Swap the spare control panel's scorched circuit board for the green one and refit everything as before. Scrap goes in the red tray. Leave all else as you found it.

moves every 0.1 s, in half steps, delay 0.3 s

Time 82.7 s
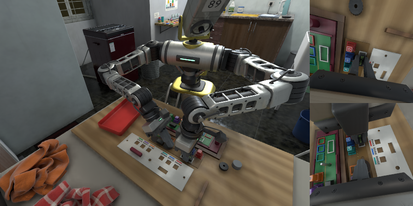C536 R513619342549579463441498419000e441579419 L525620329500600500441500419014e595559346

L509464513
L523476528
L534486546
L542494558
L546500564
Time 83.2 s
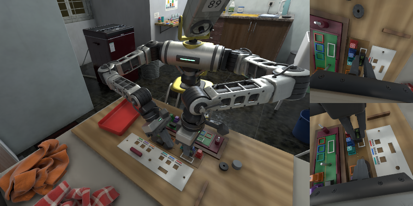C536 R513619342549579463441499419000e441579419 L526612331500600500441500420014e596555346

L543504561e549492509
L532512545
L519522526
L508524510502500501500
L502520501
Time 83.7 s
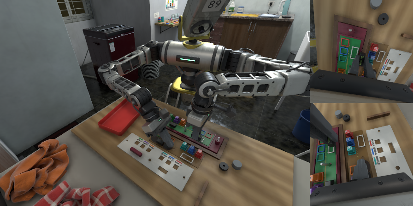C536 R513619342549579463441498419000e441579419 L537610346500600499441499420014e609554348

hold
hold
hold
hold
hold
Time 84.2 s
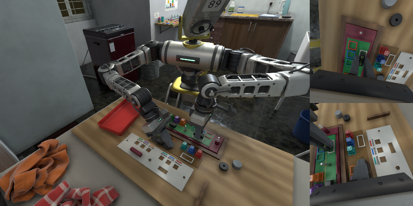C536 R513619342549579463441499419000e441579419 L540614350500600500441500420014e612556348

L498504495
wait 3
L500504496
L501508494
L500512496
L496514498
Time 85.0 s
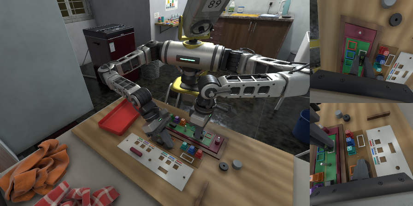C536 R513619342549579463441498419000e441579419 L539614350500600500441500420014e611556348

L496520498500502500500
L499528497
L502534496
L502542496
L502544496503500499500
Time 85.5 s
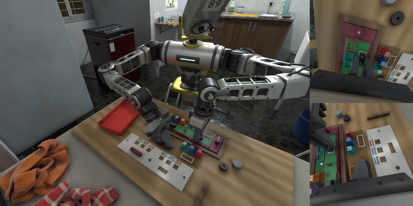C536 R513619342549579463441498419000e441579419 L539617350500600499440499420014e611557348

R496540505
hold
hold
L502534496
L502522496
L502512496
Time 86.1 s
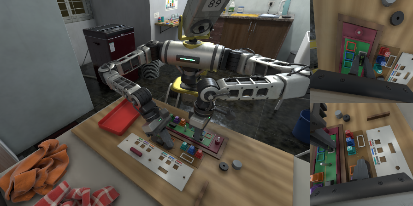C536 R513619342549578462441498419000e441579419 L539617350500600499440499420014e611557348

L502502496500500500511
L501500498
L499500497502500501500
hold
L499500497
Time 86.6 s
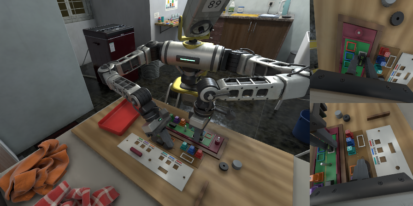C536 R513619342549579463441498419000e441579419 L539617349500600499440500420025e611557348

L499488497
L497476497
L483476488
L466482478e467484496
L447492467
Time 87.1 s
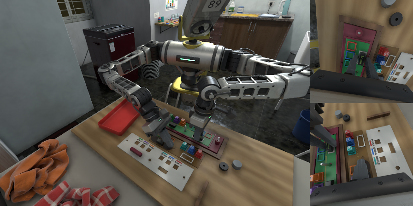C536 R513619342549579463441499419000e441579419 L539614349500600500440500420025e611557348

L438502461
L447514467
L461522476500498500500
L478530486
L492532494
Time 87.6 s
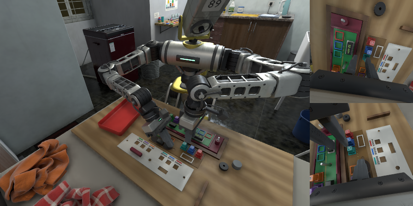C536 R513619342549579463441499419000e441579419 L528611343500600500440500420025e601554347

L499522497
hold
hold
hold
L499502497500500500483
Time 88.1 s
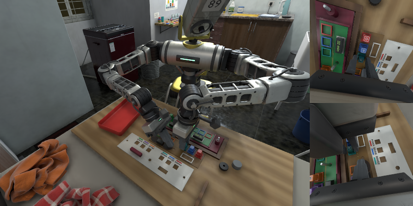C536 R513619342549579463441499419000e441579419 L524617341500600500441500419025e596558346

hold
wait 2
L499496497501500498494
L499486497
L502468501
L507454510e511472505
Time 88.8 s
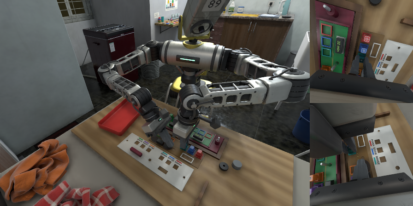C536 R513619342549579463441498419000e441579419 L524617341500600500441500419013e596558346

L521460527e524472506
L536480551500502500500e541484505
L549496566e552494506
L550500569e550496507
L541508560e537498506
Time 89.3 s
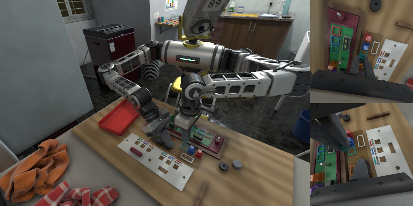C536 R513619342549579463441498419000e441579419 L526608344500600500441500419013e598553347

L528518541
L516524523
L506522507
L501516498
hold
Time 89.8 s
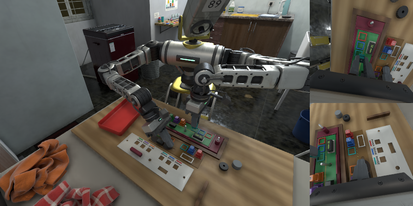C536 R513619342549579463441498419000e441579419 L538609360500600499440499420013e609552348

hold
hold
L499506497
L501510498502502501500
L498512499
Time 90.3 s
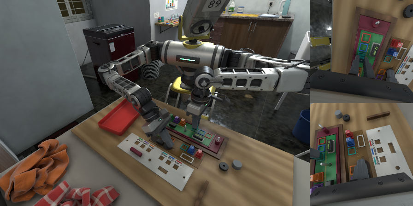C536 R513619342549579463441498419000e441579419 L539612361500600500440500420013e609553348

L496514498500500500500
L496524498
L499534497
L501534498
L501532498
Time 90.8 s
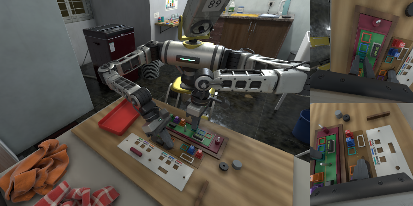C536 R513619342549579463441498419000e441579419 L538614361500600500440500420013e609554348

L501522498
L501510498
L499508497
hold
hold
L499502497500500500500
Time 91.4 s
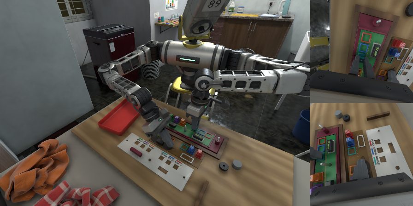C536 R513619342549579462441498419000e441579419 L538614361499600499440499420013e609555348

hold
hold
hold
L499502497500500500512
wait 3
L499498497
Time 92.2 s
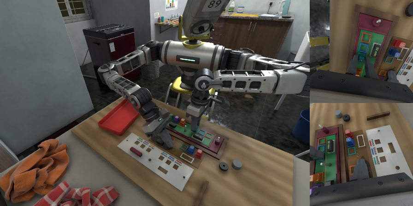C536 R513619342549579463441498419000e441579419 L538614361499600499440499420025e609555348

L499488497503500499500
L497480488
L489480462
L478486433
L469498409
L467512404500498500500
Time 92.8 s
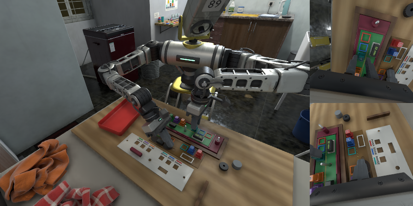C536 R513619342549579463441498419000e441579419 L538612360500600500440500420025e609554348

L473524418e474510495
L482532442e477508496
L489536471
L495532491
L499518497
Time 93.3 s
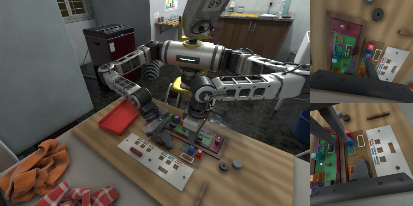C536 R513619342549579463441499419000e441579419 L531612340500600501440500420025e603556347

hold
hold
L499504497500500500483
hold
hold
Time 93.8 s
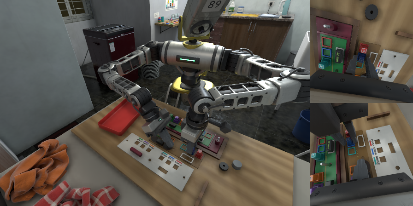C536 R513619342549579463441498419000e441579419 L530617336500600500440500420025e602558346

hold
L501502498502500501494
L501494498
L501482498
L503462503
L508452512
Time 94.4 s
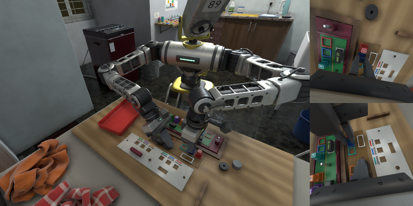C536 R513619342549579463441498419000e441579419 L530617336499600500440500420013e602558346

L524464535
L541484556501500498500
L549498566e548492511
L548502568501502498500e545492512
L539510555
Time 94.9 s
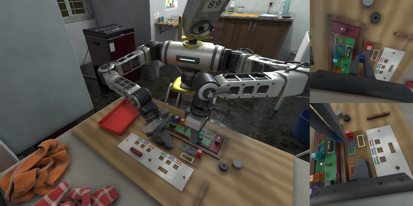C536 R513619342549579463441498419000e441579419 L534608342499600500440499420013e605554347

L524520535
L510524516
L503522503
L501514498
hold
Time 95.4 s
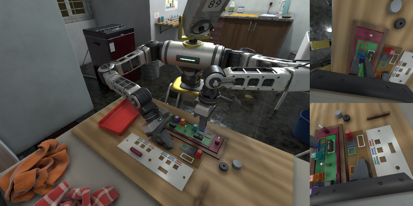C536 R513619342549579463441498419000e441579419 L544610356500600500440500420013e616554350

hold
L500504496
L500508496500498500500
L497510497
L495514498
L496526498
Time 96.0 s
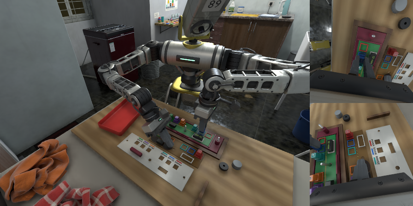C536 R513619342549579463441498419000e441579419 L545612357500600500440500420013e616555350

L499534497
L501532498
L501530498
L501520498
L501508498
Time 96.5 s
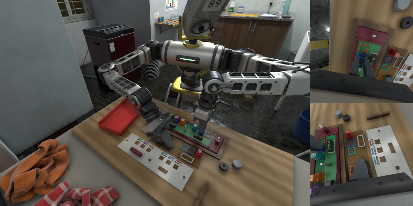C536 R513619342549579462441498419000e441579419 L544614357500600500440499420013e616557349

L501506498
hold
hold
L499502497
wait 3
L499502497500500500512
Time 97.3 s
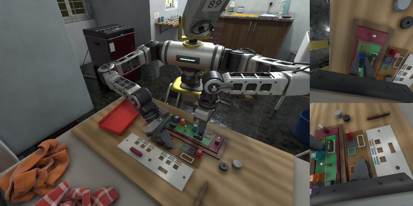C536 R513619342549579463441498419000e441579419 L544614357500600500440500420013e616557349

hold
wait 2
L499498497
L499486497
L498478486
L489478462
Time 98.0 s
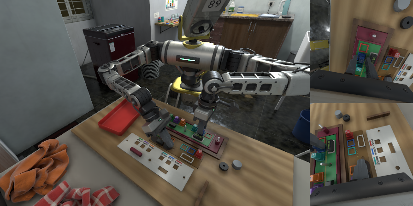C536 R513619342549579463441498419000e441579419 L544614357500600500440500420025e616557349

L477486435
L469500409
L469514403
L473526418500498500500e467510492
L482532443e472506494
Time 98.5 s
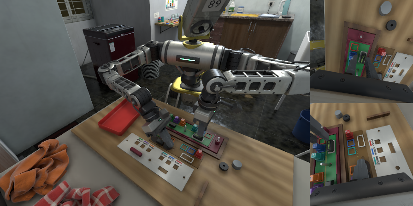C536 R513619342549579463441498419000e441579419 L541609347500600500440500420025e614555349

L489536471
L496530489
L499518497
hold
hold
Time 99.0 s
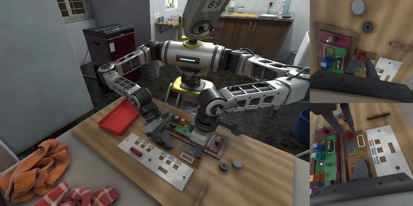C536 R513619342549579463441498419000e441579419 L536616332500600500441500419025e607558347

L499502497500500500483
hold
hold
hold
hold
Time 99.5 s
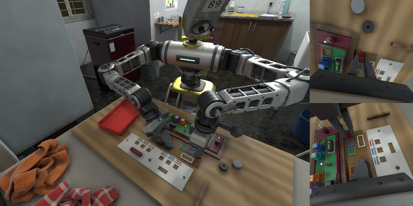C536 R513619342549579463441498419000e441579419 L536617332500600500441500419013e607559347

L499502497500500500494
hold
L499492497
L499480497
L503464503
L509454513
R496534505 L525466533503502499500
R498526504 L541486556
R499516502 L550498569
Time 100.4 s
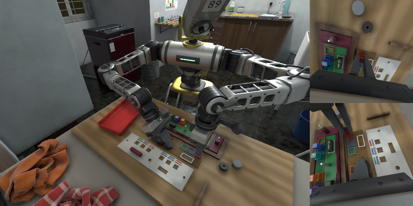C536 R513619342549579463441498419000e441579419 L537613332500600499441499419013e607557347

R502504501 L549500570500502500500e554494518
R502492501 L539508555
R502478501 L526518536
R500468500 L511524518
R500468500500500500510 L504520506
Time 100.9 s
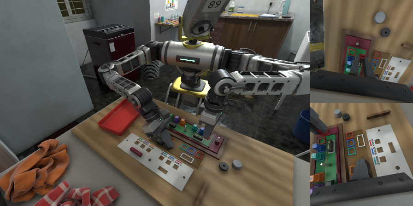C536 R513619342548580465441500419000e442578418 L547608347500600499440499420013e619555351

R495476502504500506507 L500512500
R489486504510500516506 L500506500
R484496506516500523500
R481504509519500526508
R479508508521500527500
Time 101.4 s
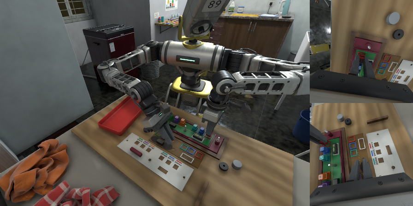C536 R512612342546582466441500419005e442574417 L550612352500600500440500420013e622557352

R479508508523502528505
R479506508522502530500
R478506510520500529504e535466476
R479506508519500526500
R481504509518500523500
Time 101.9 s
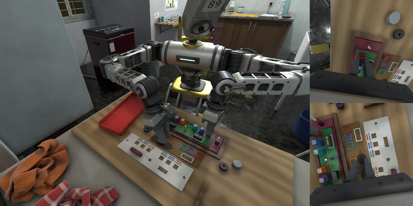C536 R507613344526595481441500419019e449566411 L550612352500600500440500420013e622557352

R486502507513500519500
R489502504509500513500
R495502502506500507500
R497502501503500503503
R500500500500500500500
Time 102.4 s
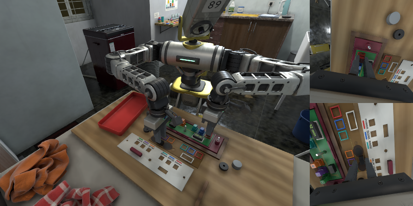C536 R502614346503600498441500420023e457560405 L550612352500600500440500420013e622557352

hold
hold
hold
hold
hold
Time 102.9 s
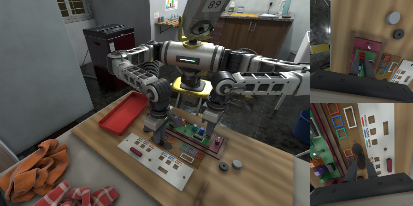C536 R502614347500600500441500420026e458560404 L550612352500600500440500420013e622557352

L501500503
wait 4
L502504501
L499508502
L497512501
L497522501
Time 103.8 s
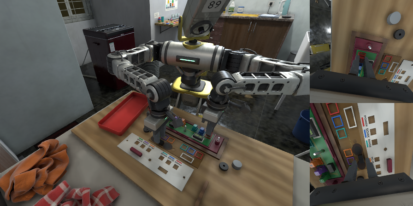C536 R502614347500600500441500420026e458560404 L550612352500600500440500420013e623557352

L500532500
L502530501
L502528501
L502516501
L502504501
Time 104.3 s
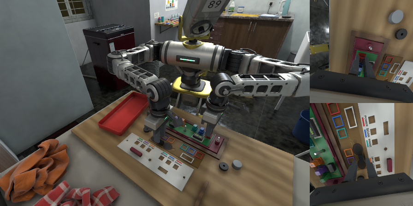C536 R502613347500600500441500420026e458560404 L550614352499600499440499420013e622558352

R501500498 L502502501
hold
hold
hold
R503510499 L502502501501502498512
R503520499
